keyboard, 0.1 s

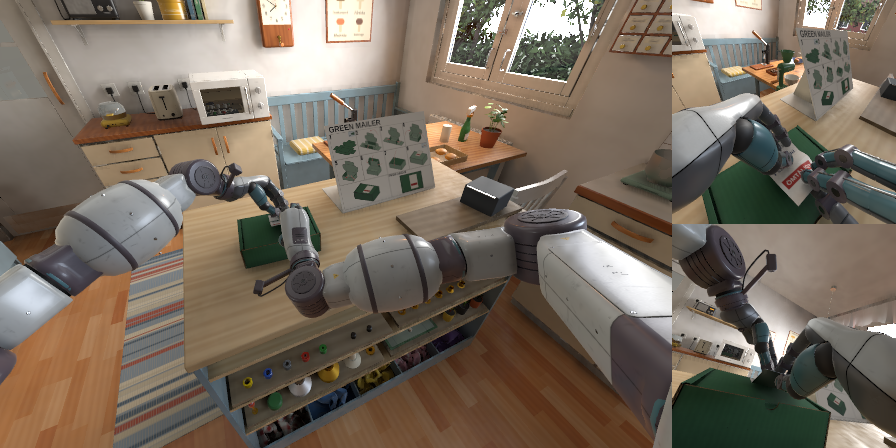R -136 442 579, -31 48 82, 6 -85 52, 0, tips 22 45 153, 30 62 154, 6 65 154. L -162 454 644, 59 81 -5, -10 1 -100, 9, tips 22 -43 154, 30 -73 155, 6 -71 153. Base. Head -19 38. Camera 551, 0 61 79, 100 0 0

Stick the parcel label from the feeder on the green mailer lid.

R> r1 w1 thumb 0 -1 0 L> z3
